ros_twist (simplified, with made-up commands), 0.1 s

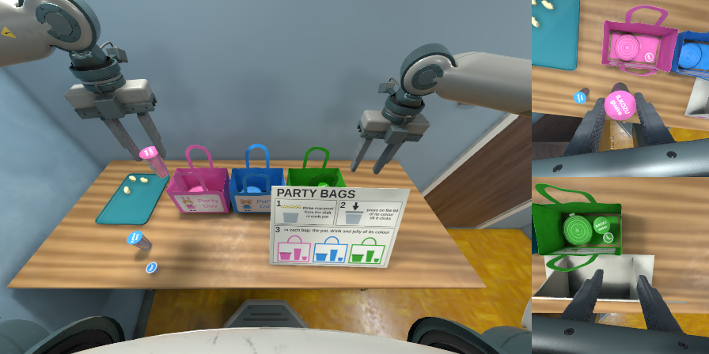R 497 -291 289, 1 0 -100, -14 -99 0, 54. L 477 298 361, -1 1 -100, 26 -97 -1, 46. Base. Head 0 49. Camera 133 0 663, 66 0 -75, 0 -100 0

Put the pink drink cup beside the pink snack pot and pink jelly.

right_twist: {linear: {x: 0.000, y: 0.000, z: 0.000}, angular: {x: 0.00, y: 0.00, z: 0.00}}
right_gripper: {position: 0.054}
left_twist: {linear: {x: 0.137, y: -0.116, z: 0.003}, angular: {x: 0.03, y: 0.00, z: 0.68}}
left_gripper: {position: 0.041}
cmd_vel: {linear: {x: 0.000, y: 0.000}, angular: {z: 0.00}}
head: {pan: 0.00, tilt: 0.00}
